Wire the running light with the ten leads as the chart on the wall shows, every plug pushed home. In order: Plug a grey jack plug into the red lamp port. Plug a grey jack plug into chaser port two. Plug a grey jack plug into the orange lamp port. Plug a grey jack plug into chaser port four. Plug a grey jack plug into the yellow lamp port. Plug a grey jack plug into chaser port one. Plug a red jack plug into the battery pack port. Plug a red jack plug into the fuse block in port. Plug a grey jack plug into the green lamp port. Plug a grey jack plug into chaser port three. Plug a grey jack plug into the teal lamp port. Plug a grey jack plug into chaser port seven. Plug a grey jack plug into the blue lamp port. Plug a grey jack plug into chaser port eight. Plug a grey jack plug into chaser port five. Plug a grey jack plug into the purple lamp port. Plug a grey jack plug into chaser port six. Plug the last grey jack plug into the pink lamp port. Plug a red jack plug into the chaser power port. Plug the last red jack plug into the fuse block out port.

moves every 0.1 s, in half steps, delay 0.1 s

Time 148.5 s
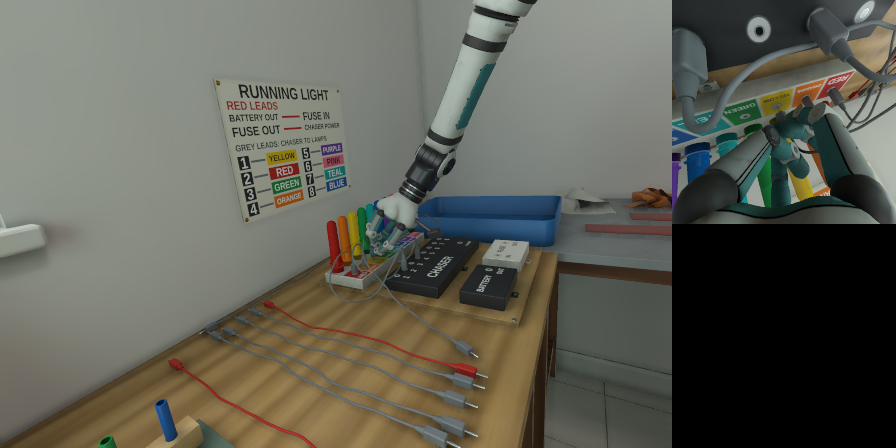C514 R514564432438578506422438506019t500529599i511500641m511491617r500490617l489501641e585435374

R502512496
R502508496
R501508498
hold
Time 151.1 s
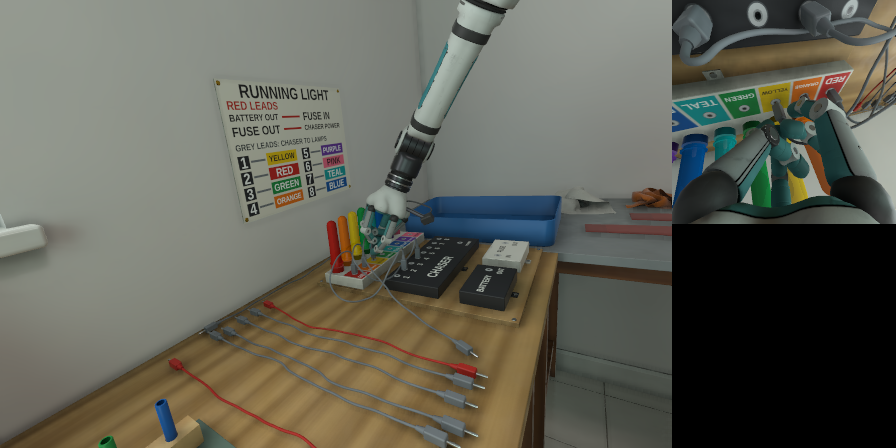C514 R513561432454589502411454504019t500528599i519494647m511491617r500490617l481494647e582434371

R500496500499500497500
hold
hold
hold
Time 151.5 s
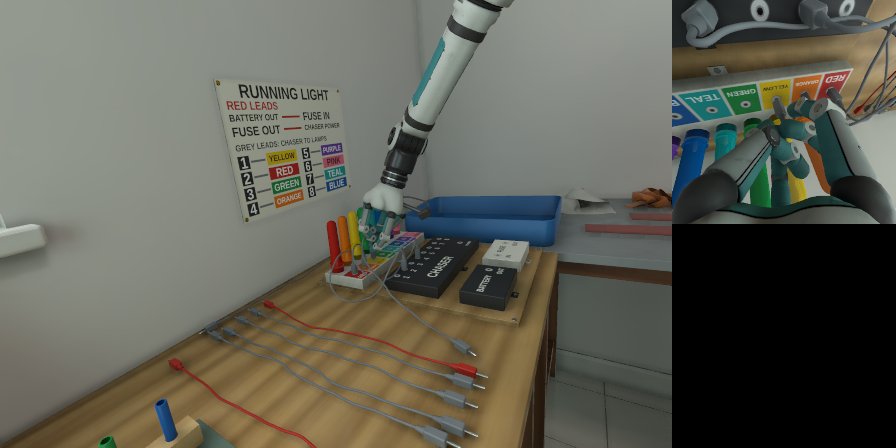C514 R513560433458591501409458504019t500529599i519494647m511491617r500490617l481494647e581434371

Ri493502500l507502500
hold
Ri492502499l508502499
Ri490503496l510503496
Ri489504495l511503495
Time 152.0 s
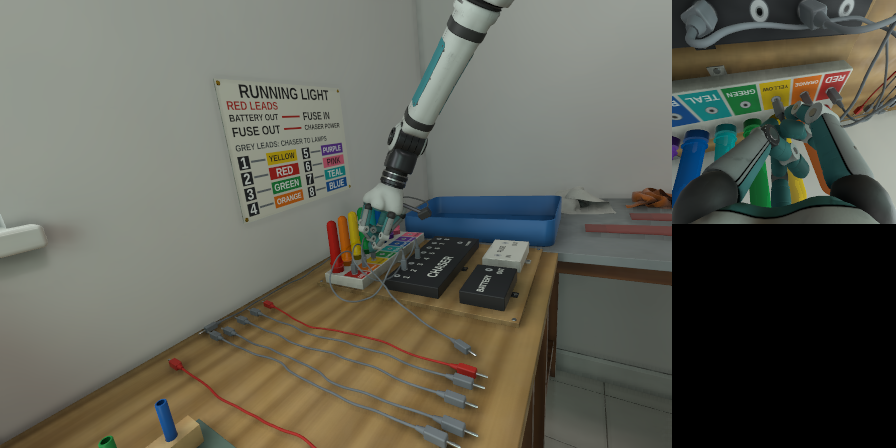C514 R513560433458591501409458504019t500528599i513496647m511491617r500490617l487496647e581434371

Ri489504495l510503495
Ri489503494l511503494
hold
hold
